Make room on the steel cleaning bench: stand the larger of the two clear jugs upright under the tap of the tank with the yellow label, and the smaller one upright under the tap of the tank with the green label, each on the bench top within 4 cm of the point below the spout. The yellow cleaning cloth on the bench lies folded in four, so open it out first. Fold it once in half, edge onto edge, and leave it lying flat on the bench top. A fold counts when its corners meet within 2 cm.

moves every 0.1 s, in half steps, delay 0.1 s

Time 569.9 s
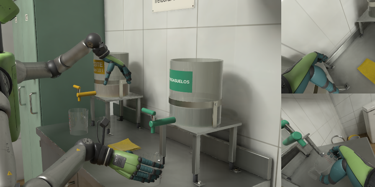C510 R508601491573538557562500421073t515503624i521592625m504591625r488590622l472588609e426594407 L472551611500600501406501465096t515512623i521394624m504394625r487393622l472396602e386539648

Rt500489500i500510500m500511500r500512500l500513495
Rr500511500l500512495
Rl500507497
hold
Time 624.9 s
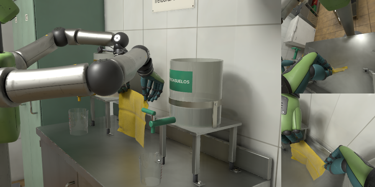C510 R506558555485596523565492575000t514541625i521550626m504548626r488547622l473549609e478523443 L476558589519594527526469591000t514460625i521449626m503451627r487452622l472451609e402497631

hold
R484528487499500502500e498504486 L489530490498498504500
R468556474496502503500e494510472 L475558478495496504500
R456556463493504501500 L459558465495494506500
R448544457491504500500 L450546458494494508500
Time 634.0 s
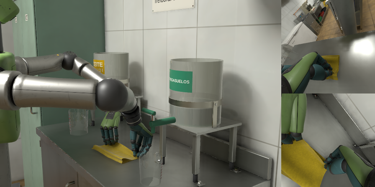C510 R495614544485596478567526569000t514541625i521550626m504548626r488547622l473549609e480537456 L462613574502600510529490595000t514460625i521449626m503451627r487453622l472451609e410527634

Rt501490500i500512501m500512500r500516500l499515500 Lt501509499i500488500m501491498r499485500l500484500
Rt501488500i499514500m500512499r500512500 Lt501511500i500488500m500488500r501489500l500488499
Rt500489500i499510499m500510500r500507500 Lt500511500m500490500r501493499
Rt500496500i500506499m500505500l501504500 Lt500504501i500497500l501497500
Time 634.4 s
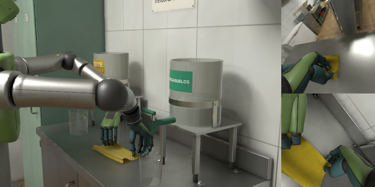C510 R495614544485596478567526569014t515532624i521561626m504560625r487562622l472563609e480537456 L462613574502600510529490595014t515468624i521437626m504440625r487438622l472436609e410527634

Ri500504499 Lt500501500m500498500r500498500
Ri500502500
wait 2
R512496504499500497500 L503496515502500492500
R524488506498500495500i501500501 L503488529504498484500
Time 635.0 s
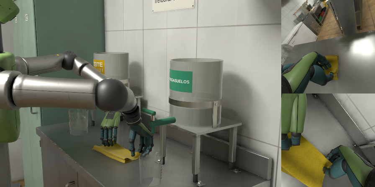C510 R495614544485596478567526569020t515530624i521565625m504564625r487564622l473566609e480537455 L462613574502600510529490595019t515470624i521436626m504436625r487436622l473434609e410527634

R520460501497500492500 L494462529505496482500e460462524
R507434490498500490500i500498500 L485436517505494482500e451446524
R496422482497500492500 L477422510506496485500e447450524
R490424477498502495500 L472424510503498490500e449458521
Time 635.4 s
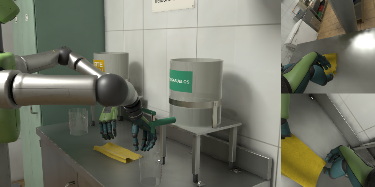C510 R499606544490597477569523569020t515530624i521565625m504564625r487564622l473566609e480533455 L462605579514598513525484595019t515470624i521436626m504436625r487436622l473434609e402519639

R487426473499500497500 L474426511500498496500e453464516
R486430470499500497500 L472430510501498498500e454468514
R490460484 L481458506501500498500
R497488496498500499500
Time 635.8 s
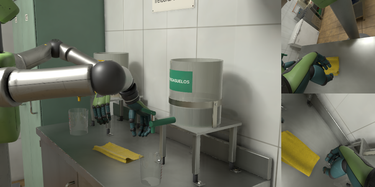C510 R496589538494597476570521568019t515530624i521564625m504564625r487564622l473566609e479524448 L456588582519597515523481596019t515470624i521436626m504436625r487436622l473434609e391511643

hold
hold
R474520493507502508500
R450542488514504516500
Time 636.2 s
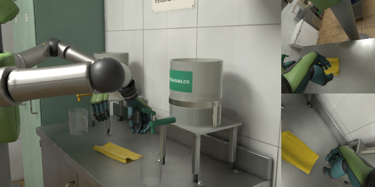C510 R496588537494597475570522568019t515530624i521564625m504564625r487564622l473566609e479523448 L455587582520597515523481595019t515470624i521436626m504436625r487436622l473434609e390510644

R443550484515504519500
R442548486515502519500e493532465
R446548487515502519500
R455550488513504518500
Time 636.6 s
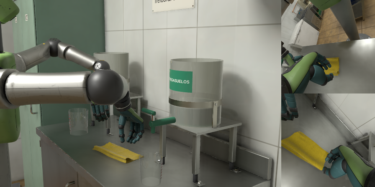C510 R485596535483597484569523569019t515530624i521564625m504564625r487564622l473566609e478530440 L455587582520597515523481595019t515470624i521436626m504436625r487436622l473434609e390511643

R472548492508502511500
R488542496
R496524500
hold
